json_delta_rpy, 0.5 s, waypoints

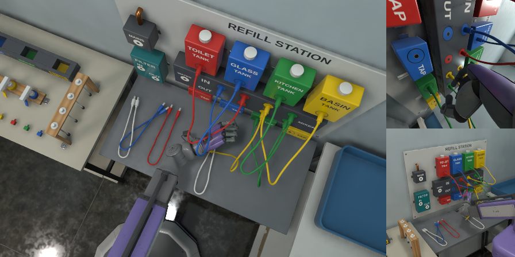R 680 -258 919, 31 -88 -36, 48 -18 86, 7, tips 17 29 104, 18 66 105, 7 36 86, -8 31 78, -18 32 70. Base. Camera 377 -174 2017, 25 6 -97, 23 -97 -1

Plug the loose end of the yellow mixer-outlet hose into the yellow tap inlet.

{"arm": {"position": {"x": -41.3, "y": 39.2, "z": -74.2}, "rotation": {"roll": 33.1, "pitch": 21.5, "yaw": 14.6}, "index": {"index_x": 0.0, "index_y": -0.1, "index_z": 0.0}, "middle": {"middle_x": 0.2, "middle_y": -0.7, "middle_z": -0.4}, "ring": {"ring_x": 0.0, "ring_y": -0.1, "ring_z": -0.4}, "little": {"little_x": 0.3, "little_y": 0.0, "little_z": -0.3}}, "base": {"forward": 0.2, "left": -0.1, "turn_left": 0.0}}
